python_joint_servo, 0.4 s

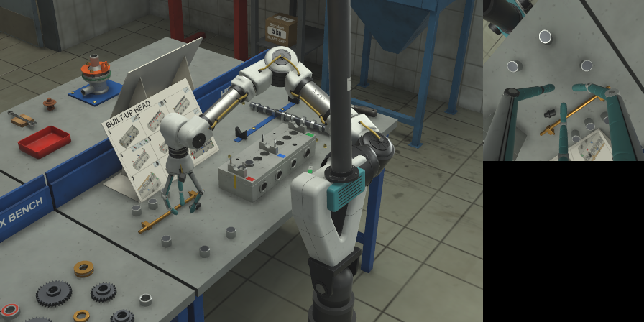R joints 121 7 -110 103 112 -70 64, 516 111 94, 0 -1 -100, 91 41 0, 43, tips 0 -28 200, 24 14 199, -24 14 200. Torso joints 279. Base. Camera -820 1219 1388, 58 -60 -54, -72 -69 -2
arm.servo_j([2.112, 0.120, -1.925, 1.801, 1.956, -1.215, 1.113])
arm.gripper.move(0.043)
arm.move_thumb(0.000, -0.028, 0.200)
arm.move_index(0.024, 0.014, 0.199)
arm.move_middle(-0.024, 0.014, 0.200)
torso.move(0.279)
base.move(0.000, 0.000, 0.000)

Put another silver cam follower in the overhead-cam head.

arm.servo_j([2.034, -0.063, -1.908, 1.639, 1.931, -1.207, 1.061])
arm.gripper.move(0.042)
arm.move_middle(-0.024, 0.014, 0.199)
